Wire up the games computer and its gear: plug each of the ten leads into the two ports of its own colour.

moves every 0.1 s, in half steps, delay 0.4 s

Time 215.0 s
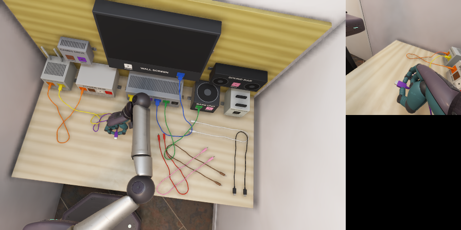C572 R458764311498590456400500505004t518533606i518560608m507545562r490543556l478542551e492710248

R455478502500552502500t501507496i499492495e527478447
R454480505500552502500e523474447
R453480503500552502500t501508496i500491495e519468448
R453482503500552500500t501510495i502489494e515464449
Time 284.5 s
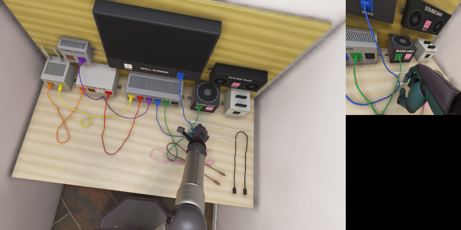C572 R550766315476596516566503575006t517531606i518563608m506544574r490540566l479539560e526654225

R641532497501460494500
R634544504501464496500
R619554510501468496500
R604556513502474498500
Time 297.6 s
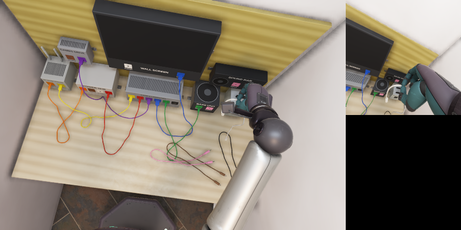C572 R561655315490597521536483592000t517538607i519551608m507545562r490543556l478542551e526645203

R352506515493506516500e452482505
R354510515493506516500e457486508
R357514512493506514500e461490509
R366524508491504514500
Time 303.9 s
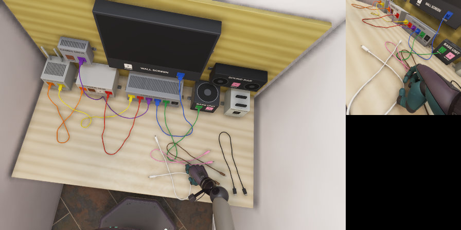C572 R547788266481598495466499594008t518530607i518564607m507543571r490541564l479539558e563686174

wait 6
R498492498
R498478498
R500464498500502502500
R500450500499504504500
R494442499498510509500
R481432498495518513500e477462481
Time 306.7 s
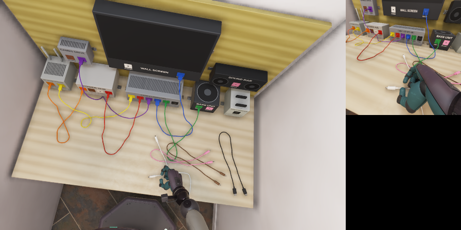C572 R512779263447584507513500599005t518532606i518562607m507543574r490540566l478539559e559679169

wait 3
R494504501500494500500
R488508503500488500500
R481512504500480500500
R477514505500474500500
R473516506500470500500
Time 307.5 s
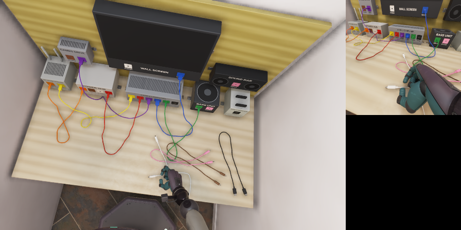C572 R512780264446584508514500599005t518532606i518562607m507543574r490540566l478539559e560680169

R473516506500470500500
R473516506500472500500
R475516506502474500500
R478520503500478500500
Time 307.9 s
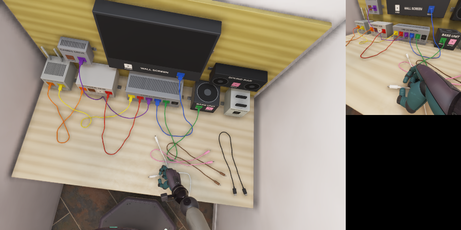C572 R510782264446584503505500600005t518532606i518562607m507543574r490540566l478539559e561682172

R482524502500484500500
R488526501
R492526500
R496518499
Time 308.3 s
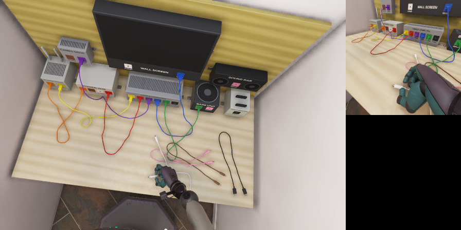C572 R506784265446584494489500599005t518532606i518562607m507543574r490540566l478539559e564686178

hold
hold
Rt500505500i501496500
hold
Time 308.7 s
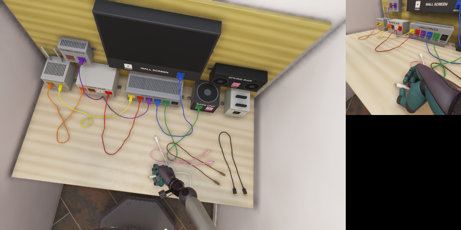C572 R503788265446584490482500598005t518532606i518562607m507543574r490540566l478539559e565690182

Ri501495500
R498502500t500497500i499500500
Rt501504497i501494497m500500499r500500499l501500499
Rt501512493i502488493m500500497r500500497l501500497
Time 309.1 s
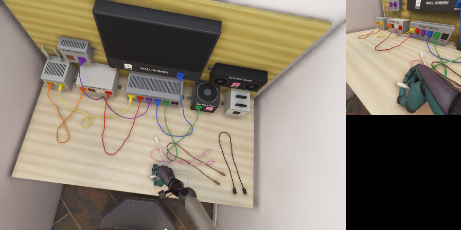C572 R503789265446584490482500598004t518533606i518561607m507543574r490540566l478539559e566691182

Rt502517490i504484490
Rt502517491m500500497r500500497
Ri504484491m500500497r500500497l501501498
Rm500500497l501501498
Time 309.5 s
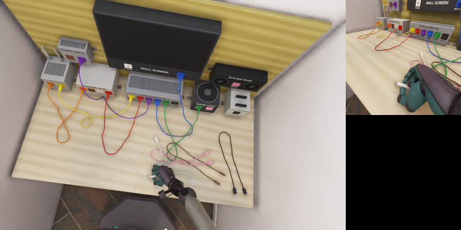C572 R503790265447584490482500598001t518534606i518558607m507543574r490540566l478539559e566691182

Rt502517490i504484490m500500497r500500497l500501498
Ri504483490m500500497r500500497l500500498
hold
Ri504483489m500500497r500501497l500501498
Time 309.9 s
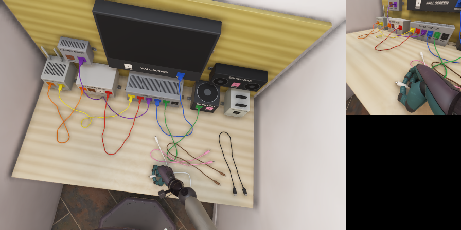C572 R503790265447584490482500598000t518537605i519557607m507543570r490540562l479539556e566691182

hold
R498496498
R498484498m500501498r500501499l500501499
R498468498
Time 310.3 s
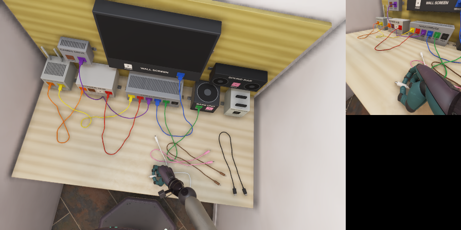C572 R503790265446584490482500598000t518537606i519556608m507543566r490541559l479540553e566691182

R500450498t501514492i503487492r499501499
R500430498t501509495i502491495m500501499r499501498l500500499
R500408498t500508496i501492496
R498394498r500501499
R498388498
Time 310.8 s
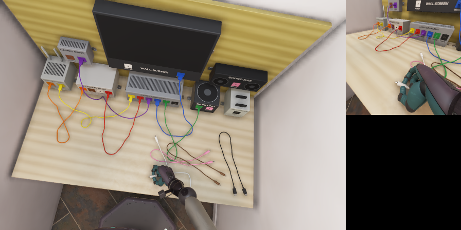C572 R503788265446584490482500598000t518537606i519556608m507544563r490542557l478542551e565689182

R498400498t501509495i502491495
R498422498t501511494i502489493
R498448498t502512493i503488492
R500472500t502514492i503486491
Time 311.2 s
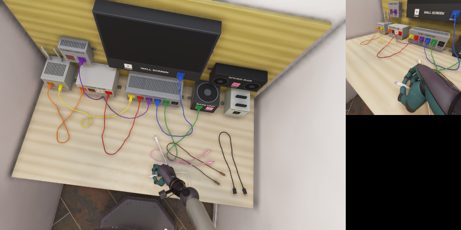C572 R503775265447584490483500598000t518536606i518556608m507545562r490543555l478542550e560679177

Rt502513492i503487492
R500496500t501509495i502491495
Rt501508496i502492496
hold
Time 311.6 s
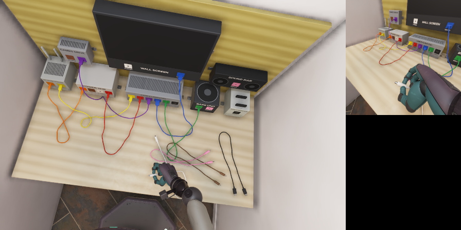C572 R503761265447584490483500598000t518537606i518556608m507545562r490543555l478542550e553669172

hold
hold
B500501500
B500509500
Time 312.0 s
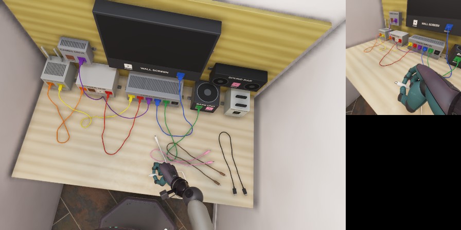C572 R503759265446584490482500598000t518536606i519556608m507545562r490543555l478542550e553668172

B500524500
B501541500
B501552500
B501555500
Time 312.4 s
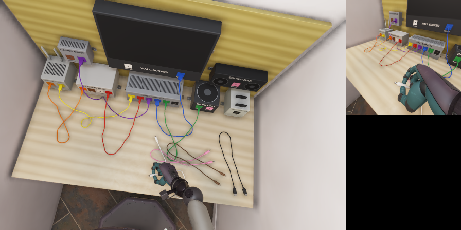C572 R503759265446584490482500598000t518536606i520556608m507545562r490543555l478542550e553668172

B500551499
B500540499
B500524500
hold
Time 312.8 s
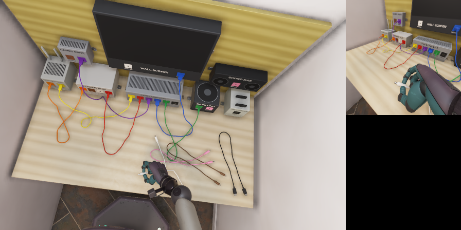C572 R489759267446584490482500598000t518536606i520556608m507545562r490543555l478542550e539668174

hold
hold
hold
hold
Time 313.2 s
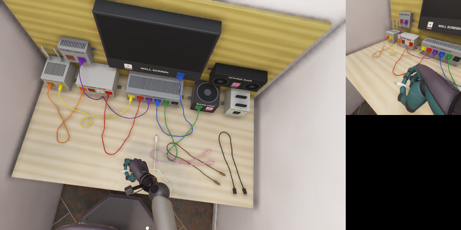C572 R471759269447584490483500598000t518536606i520556608m507545562r490543555l478542550e522668175

hold
hold
hold
R499496506502506500500
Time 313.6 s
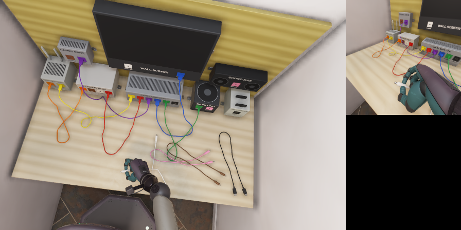C572 R473760268446584490483500598000t518536606i520556608m507545562r490543555l478542550e522668175

R498494517502512500500
R497488531506522499500
R496484544508530498500
R494480555510538498500
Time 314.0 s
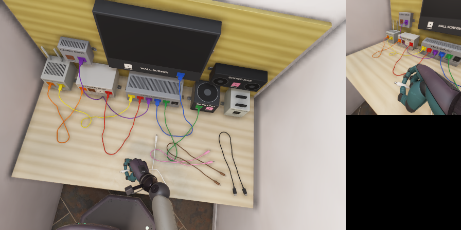C572 R472760268446584490482500598000t518536606i520556608m507545562r490543555l478542550e522668175

R491478561510544498500
R492478565510548498500
R493476567511550495500
R493476567511548495500t503510495i501490494
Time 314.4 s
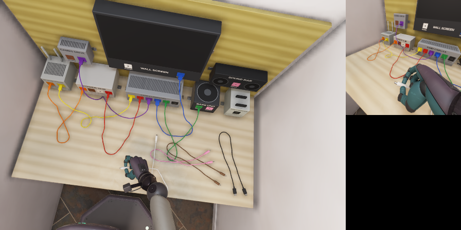C572 R472758273446584497492498600000t518536606i520556608m507545562r490543555l478542550e521667176

R491476568511548493500t502508496i500492495
R491478568509548494500
R491478568508548492500
R491476568508548492500
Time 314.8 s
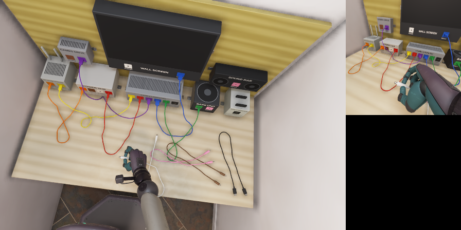C572 R471755284449585515517493598000t518536606i520556608m507545562r490543555l478542550e517662182

R491476568508548492500
R489474568508548492500t501509495
R489474570508550490500e420472590
R489474570508550488500e430484588
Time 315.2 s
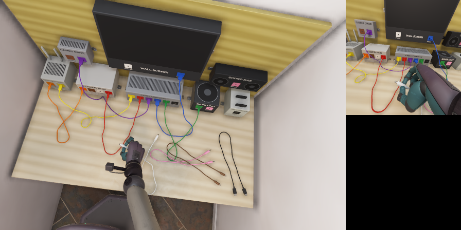C572 R470751296458585532542487590000t519536606i518556608m507545562r490543555l478542550e509653194

R489474568508548488500t501511494i502490494
R489476568506548488500t501513493i502488493
R489476568504548489500t501512494i502489494
R489478568504548489500t501510495i500490494
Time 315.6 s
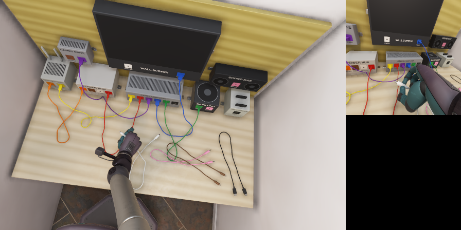C572 R469748307471585545563481575000t519536606i518556608m507545562r490543555l478542550e495646209

R489478568502548489500t502508496i498492495
R489478568502548489500i502493496
R489476570502548489500t501508496
R489476570502548489500
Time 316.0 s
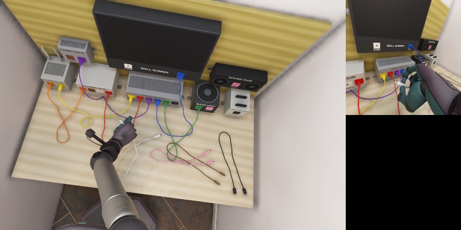C572 R469744319490584553579474555000t519537606i522556608m507545562r490543555l478542550e487646223

R488478573500548490500i501492495
R489478578499548488500
R492480584499546488500
R495482587500540490500
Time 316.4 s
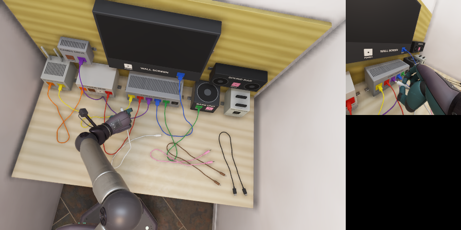C572 R468740331509584554589469533000t519537606i519556608m507545562r490543555l478542550e481652237

R500486588498532492500
R503490585499524494500
R507492585501518496500
R509494582502514498500t501510495i501490494
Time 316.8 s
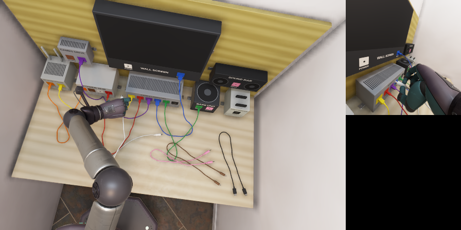C572 R467737343528583549593464508000t519537606i519556608m507545562r490543555l478542550e473661252

R510494578502510498500t501509495i501491495
R509496568
R508498554t501511494i502490494
R506498534502502500500t501510495
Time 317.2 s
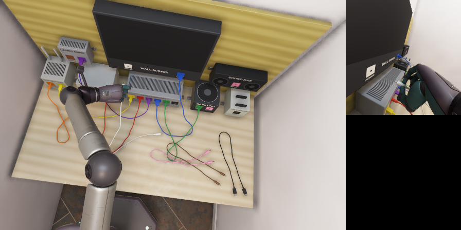C572 R467735357538582542592460494000t519537606i519556608m507545562r490543555l478542550e464673264

Rt501508496i502492496
hold
hold
Ri501492495
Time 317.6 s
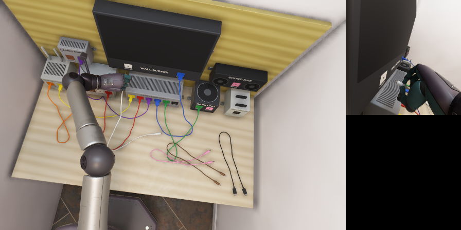C572 R468735369541582540591459490000t519537606i518556608m507545562r490543555l478542550e458684270

hold
hold
R503498497
R505498497
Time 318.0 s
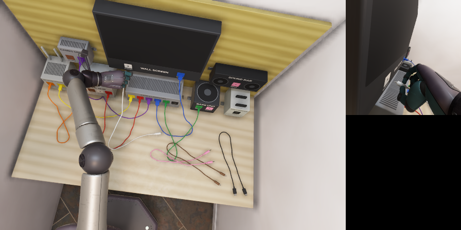C572 R468735371541581541591459489000t519537606i520556608m507545562r490543555l478542550e456687271

hold
R505498495
hold
hold
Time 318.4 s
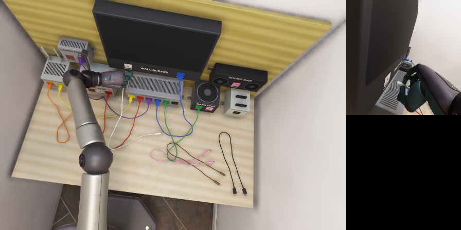C572 R468735371542581541591459489000t519537606i519556608m507545562r490543555l478542550e456687271

hold
hold
hold
hold
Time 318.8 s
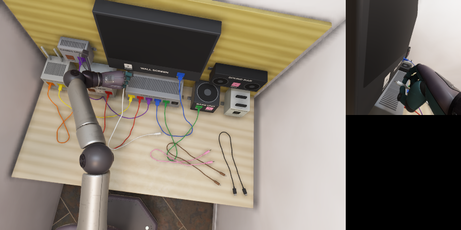C572 R469735371541581541591459489000t519537606i519556608m507545562r490543555l478542550e457686271

hold
R504500507496500501500
R507504515494498501500
R507506521492498502500
R509506523492498502500
R507502521
R506500517
hold
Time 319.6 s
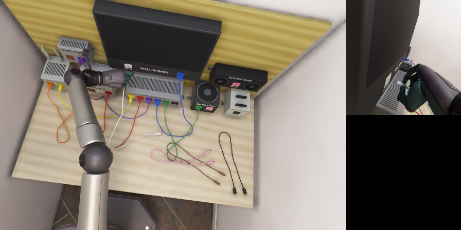C572 R469735373541582539591459490000t519537606i519556608m507545562r490543555l478542550e456687272

R503498503
hold
hold
hold
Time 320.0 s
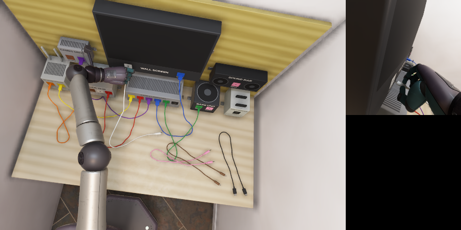C572 R470736376540584537591460492000t519537606i519556608m507545562r490543555l478542550e453692273

hold
hold
hold
hold
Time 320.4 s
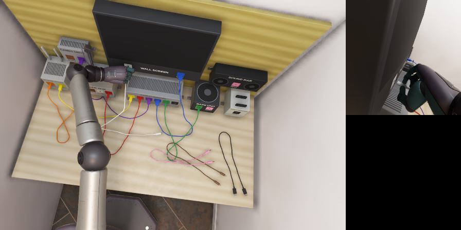C572 R470736377540584537591460492000t519537606i519556608m507545562r490543555l478542550e453693274

hold
hold
hold
hold
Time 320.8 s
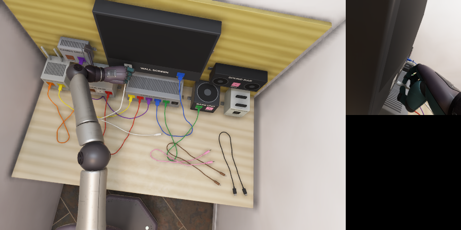C572 R470736377540584537591460492000t519537606i519556608m507545562r490543555l478542550e453693274

R502498502
R503498503502498500500
R501498506504496499500
R501496506506496501500
R501494504508496500500
R500492502510496500500
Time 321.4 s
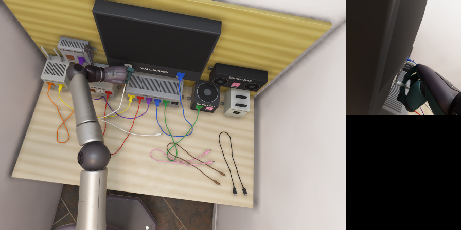C572 R470736377540584537591460492000t519537606i519556608m507545562r490543555l478542550e453693274

R500492502510494500500t501510495i502490494
R500492502510494500500t501511494i502488493
Rt501513492i501486491
Rt502515491i501485489
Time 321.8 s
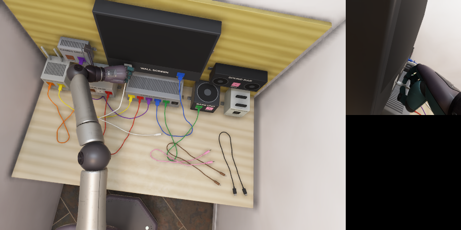C572 R470736378540583540591460493000t519537606i519556608m507545562r490543555l478542550e453693274

Rt503517490i503484489
Rt503517489i503483488
hold
hold
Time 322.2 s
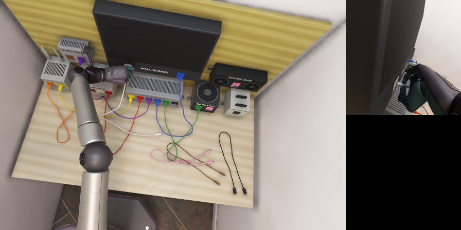C572 R470735379539580545591460493000t518537606i519557608m507545562r490543555l478542550e455690273

hold
hold
hold
R502496502
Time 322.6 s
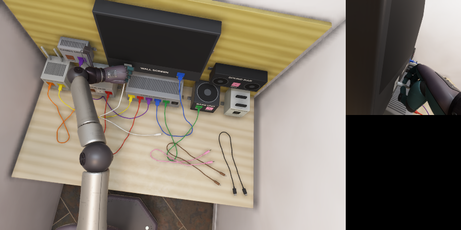C572 R470735379539580546591460493000t518537606i518557608m507545562r490543555l478542550e455690273

R501496504502502500500
R502498508
R502498510
R503500512502502500500
R502498510
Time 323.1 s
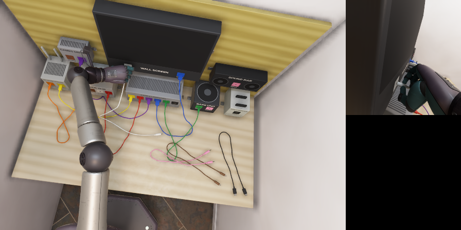C572 R470735379539580546591460493000t518537606i518557608m507545562r490543555l478542550e455690273

R502498510
R502498510502500502500
hold
hold
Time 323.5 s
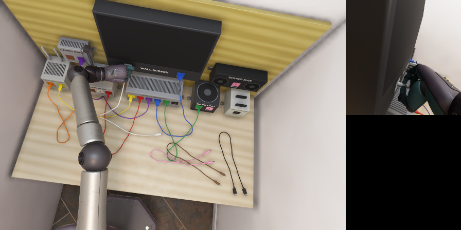C572 R470735380539580546591460492000t517537606i518557608m507545562r490543555l478542550e454693273

hold
hold
hold
R503498503t502509496i502491495
